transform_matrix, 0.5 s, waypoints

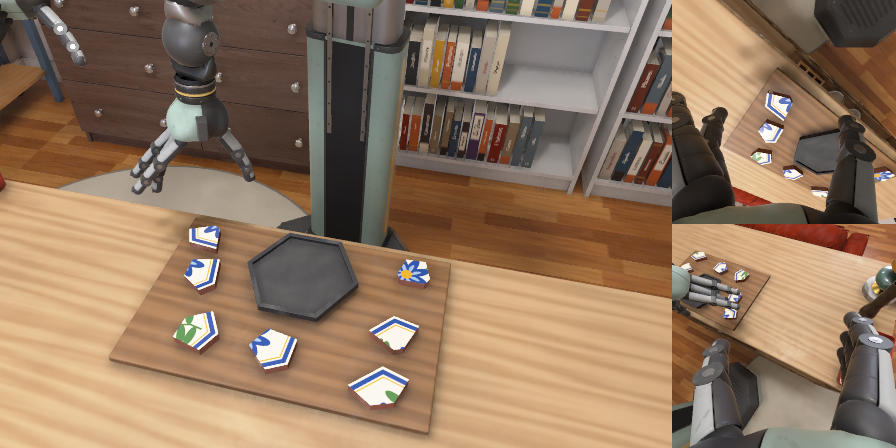R 460 -330 270, 61 46 -64, 60 -80 0, 126, tips 0 -75 145, 23 74 147, 0 74 147, -23 74 147. L 457 -42 119, 12 -4 -99, -64 76 -11, 126, tips 0 76 145, 23 -102 129, 0 -74 147, -23 -102 129. Base. Camera 1019 418 693, -66 -27 -70, -37 93 0
right matrix: 0.513 0.601 0.613 0.460 0.386 -0.799 0.460 -0.330 0.767 0.001 -0.642 0.270; gripper: 0.126; thumb: 0.000 -0.075 0.145; index: 0.023 0.074 0.147; middle: 0.000 0.074 0.147; ring: -0.023 0.074 0.147
left matrix: -0.756 -0.642 0.123 0.457 -0.650 0.759 -0.036 -0.042 -0.070 -0.107 -0.992 0.119; gripper: 0.126; thumb: 0.000 0.076 0.145; index: 0.023 -0.102 0.129; middle: 0.000 -0.074 0.147; ring: -0.023 -0.102 0.129
base: 0.000 0.000 0.000

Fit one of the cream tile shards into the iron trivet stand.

right matrix: 0.512 0.602 0.613 0.460 0.387 -0.799 0.461 -0.330 0.767 0.001 -0.641 0.270
left matrix: -0.808 -0.481 0.340 0.486 -0.467 0.875 0.128 -0.045 -0.359 -0.055 -0.932 0.119
